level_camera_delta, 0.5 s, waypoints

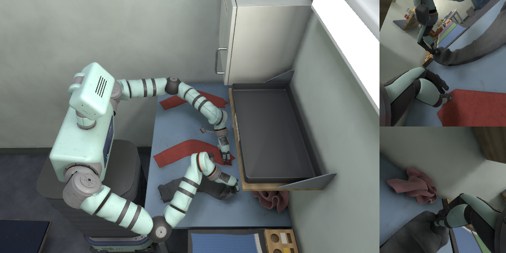R 159 999 473, 27 95 -12, 86 -30 -41, 0, tips 13 32 106, 18 43 106, 4 44 106. L 136 1036 652, 5 99 -13, -33 14 93, 9, tips 13 -29 104, 18 -50 105, 3 -50 105. Base. Camera 1072, -2 77 63, 100 2 0

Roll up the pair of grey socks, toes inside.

R474497512491498480501t506542475i496473484m501486492 L500500500500500500501t500500500i500500500
